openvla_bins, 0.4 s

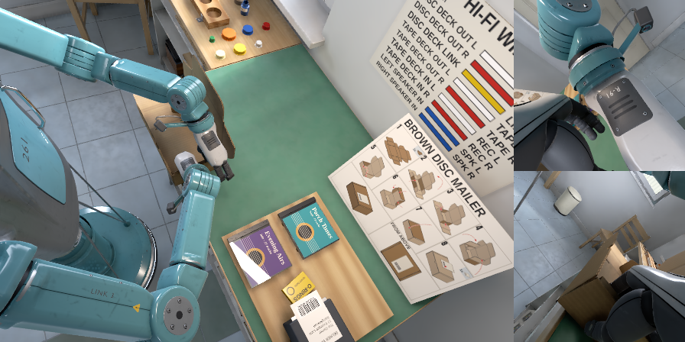R -189 11 923, -2 30 95, -46 -85 25, 5, tips 15 38 124, 21 57 124, 4 58 124. L -114 -9 872, -5 42 91, -63 -72 30, 56, tips 15 -11 124, 21 -82 125, 4 -82 125. Base. Camera 1660, 14 -43 -89

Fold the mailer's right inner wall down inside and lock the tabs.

128 128 128 128 128 128 0 128 128 128 128 128 128 128 128 128 127 130 132 128 128 128 145 128 127 129 128 128 128 128 128 128 128 128 128
